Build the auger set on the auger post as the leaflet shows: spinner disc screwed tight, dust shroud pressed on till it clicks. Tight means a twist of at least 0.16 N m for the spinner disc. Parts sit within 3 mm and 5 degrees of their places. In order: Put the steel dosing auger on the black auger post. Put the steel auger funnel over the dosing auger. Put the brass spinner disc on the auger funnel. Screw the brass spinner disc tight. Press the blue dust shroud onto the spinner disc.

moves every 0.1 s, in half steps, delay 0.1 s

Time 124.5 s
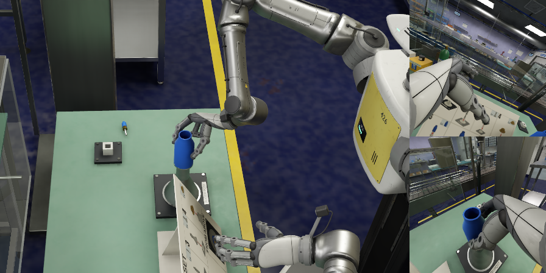C546 R509843574452577459436500577055t512512634i526583636m507583636r489546560e544750638 L541800468443544569580512558104t509510633i525388635m506387635r489387631e648841420

R507492507t500497500i500505500m500505500r500500501
R516480514t499496500i500508500m500509500r500498505
R523466521500498500500t499494500i500510500m500510500r500499506
R529456526t499494500i500511500m500510500r500499506e521462525
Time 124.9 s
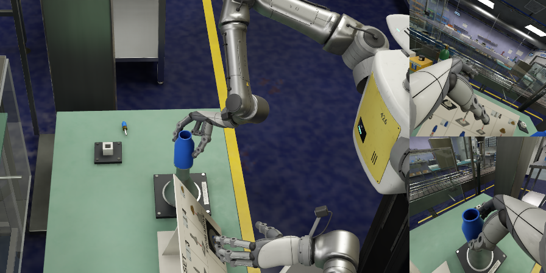C546 R511840575452577459436500577064t512509634i526589636m507590636r489545563e546747641 L541800468443544569580512558104t509510633i525388635m506387635r489387631e648841420

R531452527i500507500r500499506
R532452529r500499505
R529448534
R526440544
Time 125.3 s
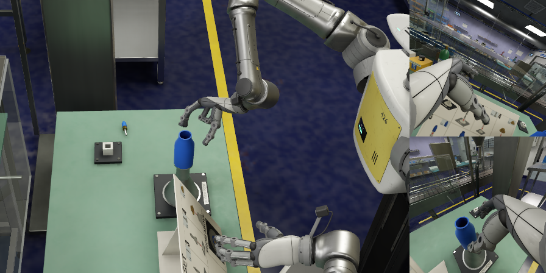C546 R517831580452577459435500576077t511504634i526597636m507597636r489544569e550740646 L541800468443544569580512558104t509510633i525388635m506387635r489387631e648841420

R520434557
R514430573t500501500
R509428580e601466601
R506428584e613476601
